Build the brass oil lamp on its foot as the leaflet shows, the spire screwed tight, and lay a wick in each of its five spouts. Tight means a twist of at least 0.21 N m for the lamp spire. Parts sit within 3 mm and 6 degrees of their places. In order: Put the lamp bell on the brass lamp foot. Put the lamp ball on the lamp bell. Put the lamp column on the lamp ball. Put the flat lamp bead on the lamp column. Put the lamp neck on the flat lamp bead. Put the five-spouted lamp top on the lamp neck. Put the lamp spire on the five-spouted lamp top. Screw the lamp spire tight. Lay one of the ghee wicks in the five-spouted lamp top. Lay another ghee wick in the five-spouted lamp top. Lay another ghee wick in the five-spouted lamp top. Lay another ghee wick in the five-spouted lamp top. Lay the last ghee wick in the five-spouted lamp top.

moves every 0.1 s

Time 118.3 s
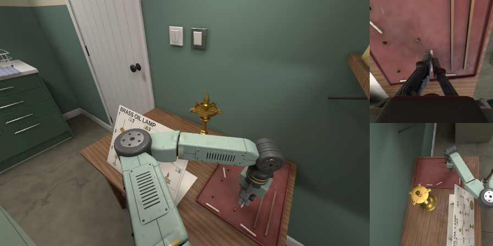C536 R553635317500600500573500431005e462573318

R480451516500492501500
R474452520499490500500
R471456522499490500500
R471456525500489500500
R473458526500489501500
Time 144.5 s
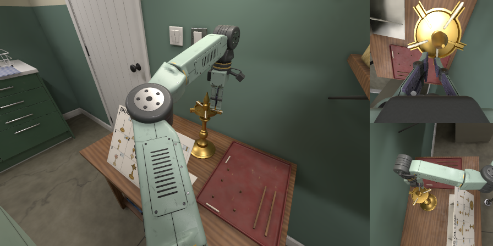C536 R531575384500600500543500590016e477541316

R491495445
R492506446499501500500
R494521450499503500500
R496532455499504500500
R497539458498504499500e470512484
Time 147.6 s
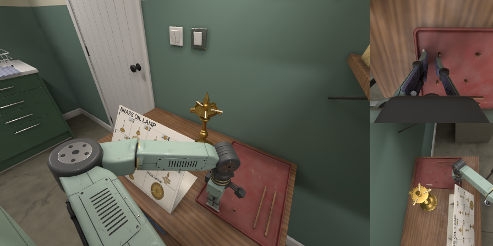C536 R527644319500600499557500582016e439566299

R500500500
R496499494
R496502495
R500504500
R504504506
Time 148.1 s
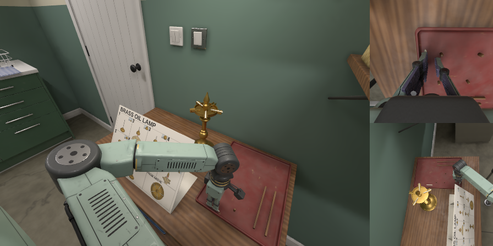C536 R526644318500600499557500582016e439567298

R506502509
R506499508
R503495504
R499487498
R494483492
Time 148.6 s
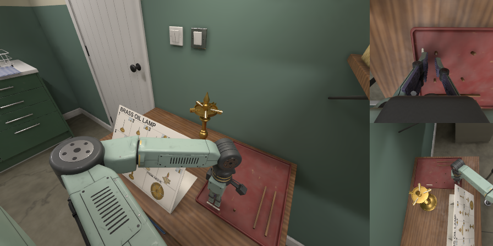C536 R527641320501600500558500582016e440565300

R493486490
R494491492
hold
R499499499
hold
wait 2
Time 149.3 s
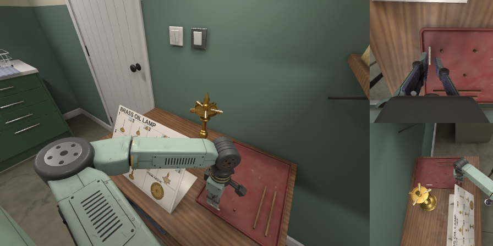C536 R525637317501600500558500582016e438563296

R502509501
R503517502
R503518502
R501513501
R500508501
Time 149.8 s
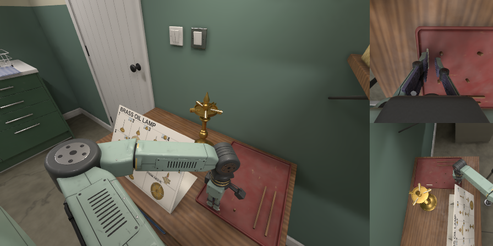C536 R526643318501600499558500582016e439566298

hold
R501503502
R503503504
R505503507
R506503509
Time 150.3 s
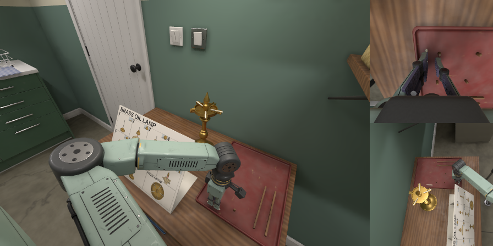C536 R527644319500600499558500582016e440566300

R505499507
R503495505
R498488497
R494483491
R493486490
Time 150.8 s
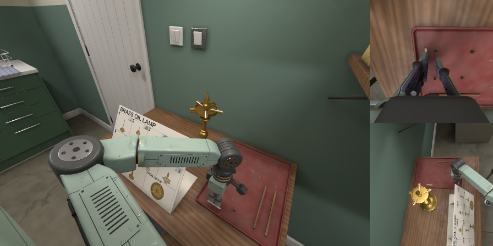C536 R528641320501600500558500582016e440564299

R494491492
R496497495
hold
R500500500
hold
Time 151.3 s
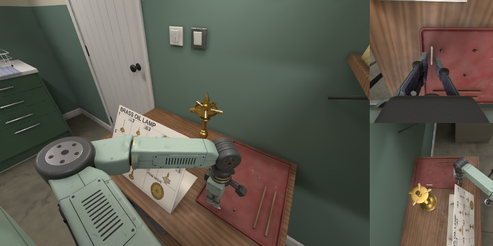C536 R525638317501600500558500582016e438563296

hold
hold
R501507501
R502514502500501501500
R502518502
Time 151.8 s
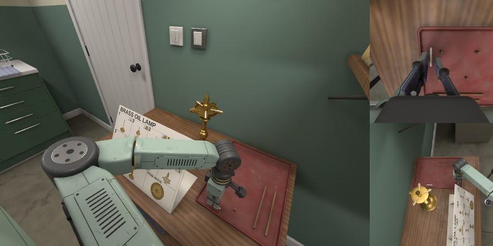C536 R526641317500600500558500581016e439564298

R501516501
R500512500
R500507500
R500503500
hold
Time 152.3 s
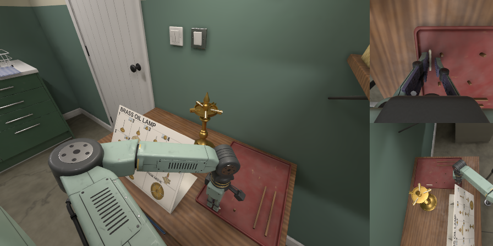C536 R526645318500600500558500581016e440566299

R500502500500500500484
hold
hold
hold
hold
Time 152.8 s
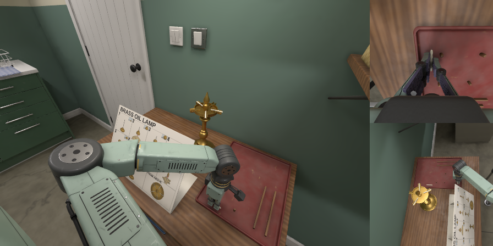C536 R526646318500600500558500581005e440566299

hold
hold
hold
R499487499
R499473500
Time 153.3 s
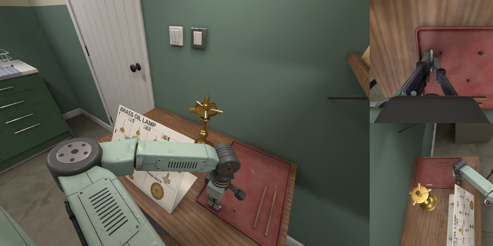C536 R526642317500600500558500581005e439566299

R499458502500499500500
R499450505500498500500e499480492
R498446510499495500500
R498447515499493500500
R497449522500490500500
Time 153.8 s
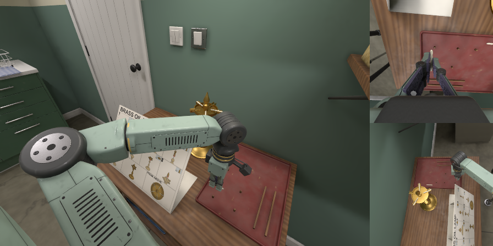C536 R525617322500600500552500586005e439555295

R495452528500487500500
R494456533500485500500
R494459538500483500500
R493461540500481501500
R493462540500481501500
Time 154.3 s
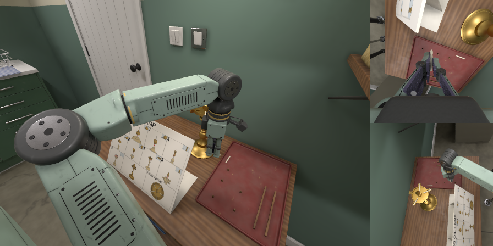C536 R522594341500600499524501597005e444545295

R493462541501481500500e516494513
R493463541501481500500e517497515
R493465541500481500500
R492465541501482501500
R490470545501484501500
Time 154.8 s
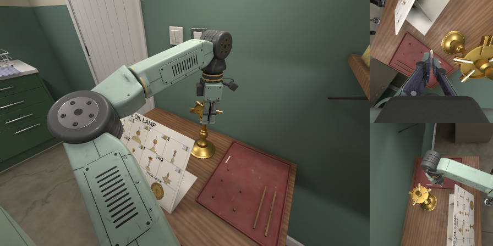C536 R518575362501600499491501600005e454539301

R487479547501487501500
R484492550501492500500
R482503550501496500500
R484512545
R488515537
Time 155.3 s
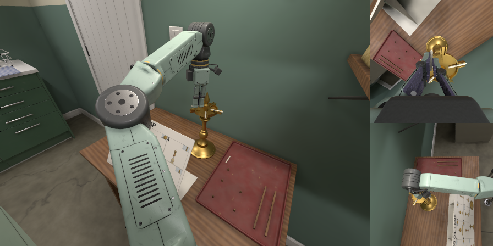C536 R510574386501600498481502598005e467540311

R493512525
R496508515
R499504507
hold
R500501500
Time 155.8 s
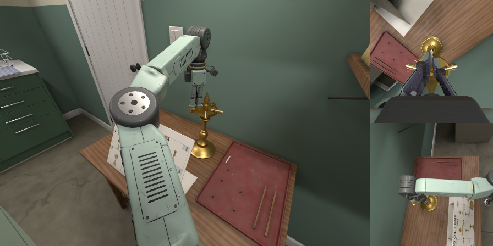C536 R509577392501600499481501598005e471543314

hold
hold
R500506501
R500512501
R500512500
R500508500501500500500
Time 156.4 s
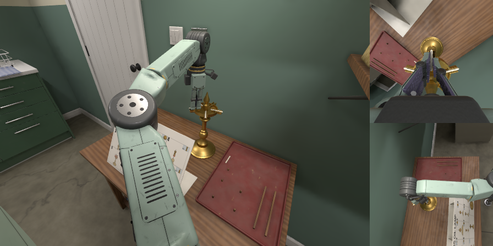C536 R509581392500600499481501598005e470545314

hold
hold
hold
R500501500500500500514
R500501500500500500507
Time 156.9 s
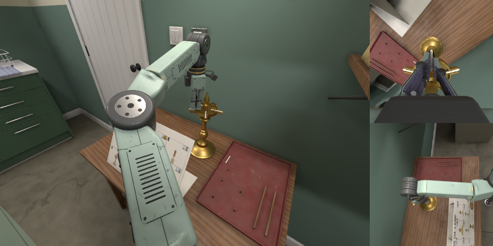C536 R509581392501600500481500598005e469545314

hold
hold
R500495498
R501484493
R504477479500500500503
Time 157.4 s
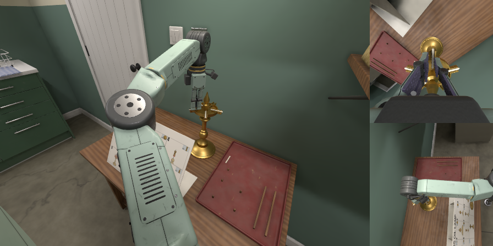C536 R509580391500600500481500598013e469543313

R508480462
R515487453500497500500
R524492457499491500500
R533496470499486500500
R538500486499482500500
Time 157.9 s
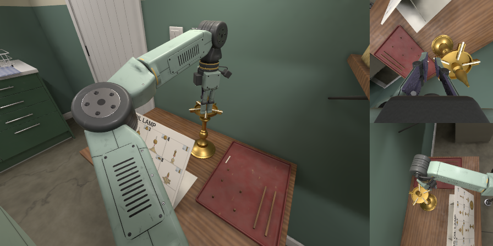C536 R519572372500600501471499596016e462537306

R539507498499480499500
R539515502499480499500e521507516
R538525503500480499500e518515519
R536535503500481500500e517517518
R534543503500482500500
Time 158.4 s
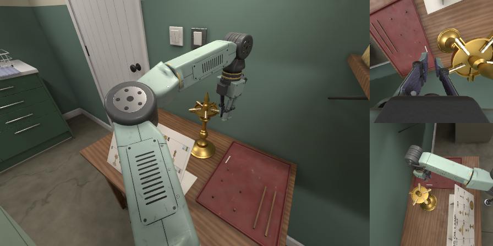C536 R538582372500600500439500579016e472540313

R531547502500484500500
R527550502501486499500
R522552501501488499500
R516554501500491499500
R511555501500494500500
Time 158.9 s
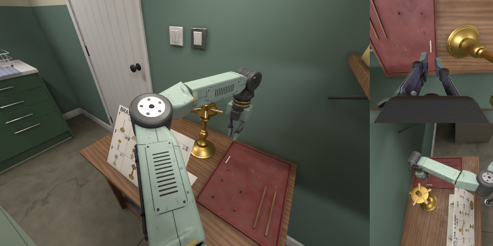C536 R551605372500600500423500564016e478550320

R506552501
R503547500501499499500
R500536500
R499523500
R500512500500500500500
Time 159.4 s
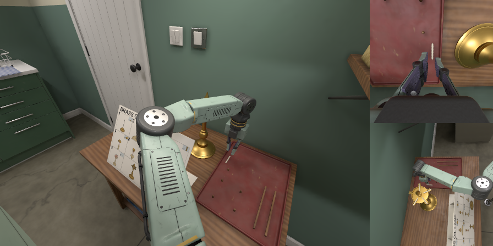C536 R553630373500600500420500560015e478560323

hold
hold
hold
hold
hold
Re503488498
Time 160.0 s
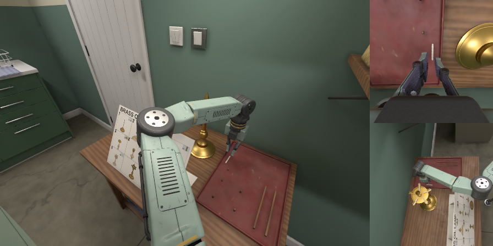C536 R553631373500600500420500560016e478560323

Re506477496
Re509472495
Re510473494
Re508480495
hold
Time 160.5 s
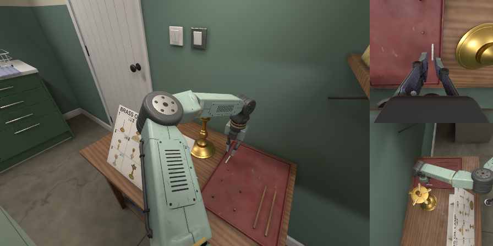C536 R553630373500600500420500560016e482548321

hold
hold
R499512500e496514504
R499525500e496523507
R499532500e496523506
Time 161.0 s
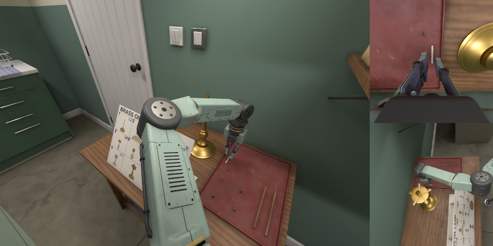C536 R553637373500600500420500560016e481553322

R499530500
R499523500
R500515500
R500507500
hold
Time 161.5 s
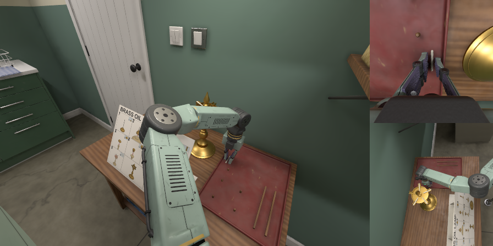C536 R553645373500600500420500560016e481558324

R500502500500500500492
R500502500500500500492
R500502500500500500492
R500501500500500500490
hold
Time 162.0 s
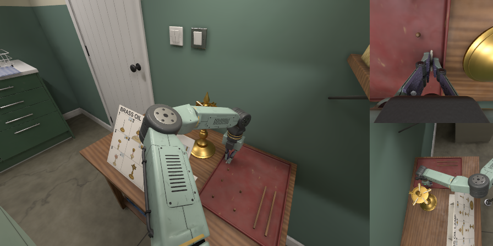C536 R553646373500600500420500560006e481559324

hold
hold
hold
hold
hold
R500487500
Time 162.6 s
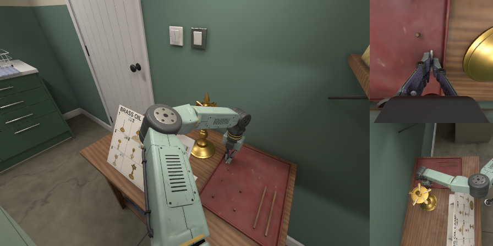C536 R553646373500600500420500560005e481558324

R500471500
R500454500
R500446500
R500443500e497485494
R501441500e496495497
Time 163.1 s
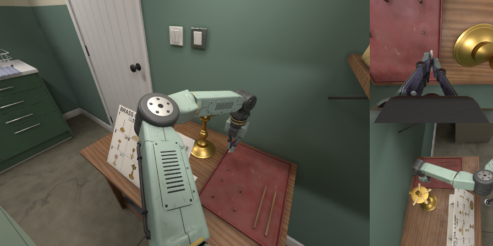C536 R553626373500600501420500560005e480549320

R500443500e498496498
R499443501e503494499
R498443504499501500500e506493499
R496443508499502500500e510489498
R492446513500503500500
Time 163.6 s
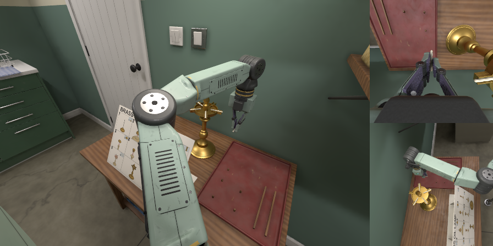C536 R552593374501600500421501561005e481545319

R488449519500505501500
R483454527500506501500
R478464533500505501500
R472481541501504500500
R469498544
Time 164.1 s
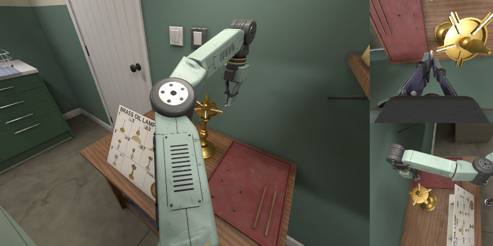C536 R544572386501600499426501568005e492540319

R469510542
R473515534
R481513522
R488509513
R495505506
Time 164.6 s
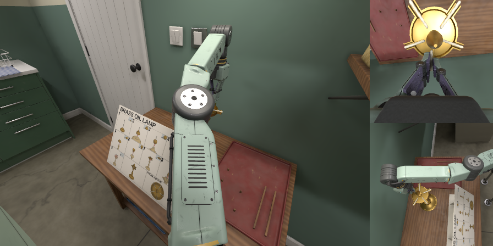C536 R530577403501600500427501568005e501545323

hold
hold
hold
hold
R500506500
R500511500
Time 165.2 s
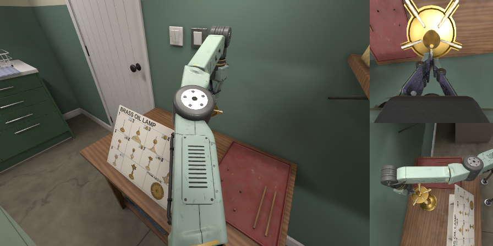C536 R530577404501600500427500568005e501546323

R499512500
R500508500
R500504500
hold
hold
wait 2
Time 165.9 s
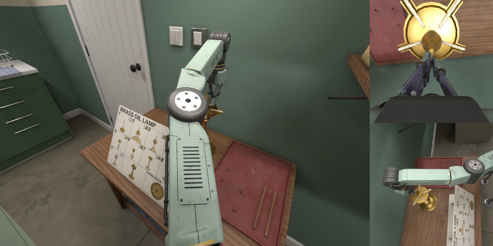C536 R530581404501600500427500568005e498547323

R499501501
hold
hold
R499501501500500501514
R499501501500500501507
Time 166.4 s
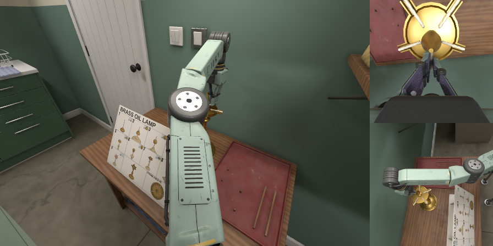C536 R530581404500600500427500568007e498547323

hold
hold
R501499499
R502489497
R505476492
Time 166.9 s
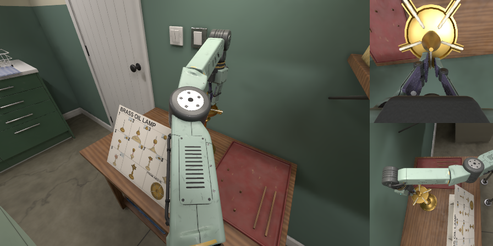C536 R530578403500600500427500568013e499546323

R512466480
R516463467e483475487
R506465460e469473482
R490467460e463475480
R472471467499500499500
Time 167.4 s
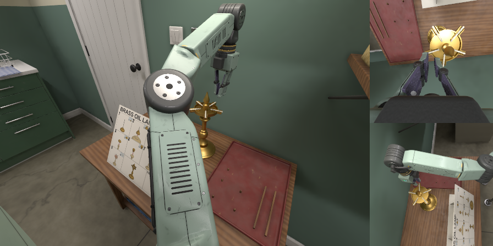C536 R532562388500600501427499568013e489534316

R461475474499500499540
R457482484499500499540
R460487493499500500540
R471492498498500500540
R482496499499500500540
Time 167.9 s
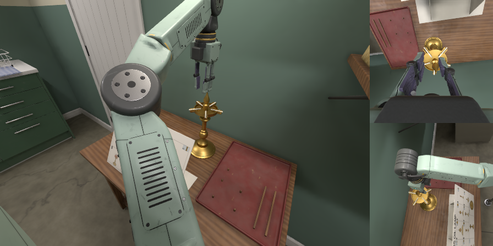C536 R513553380501600500427501569038e475530308

R492498499500500500536
hold
hold
hold
hold
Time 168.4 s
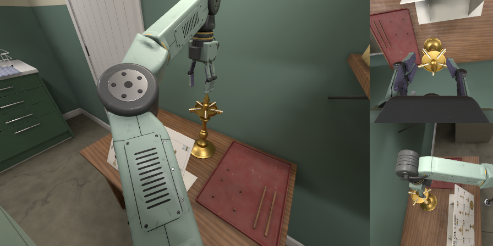C536 R512553380501600500427500569070e474529307

hold
hold
hold
hold
hold
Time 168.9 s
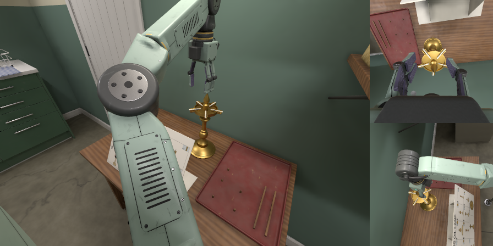C536 R512553380500600500427500569070e474529307

hold
hold
hold
hold
hold
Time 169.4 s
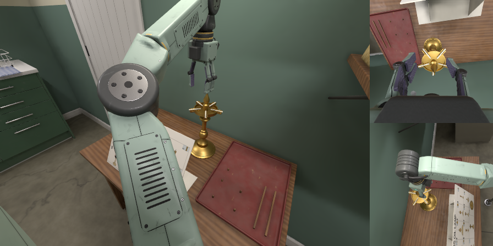C536 R512553380500600500427500569070e474529307

done
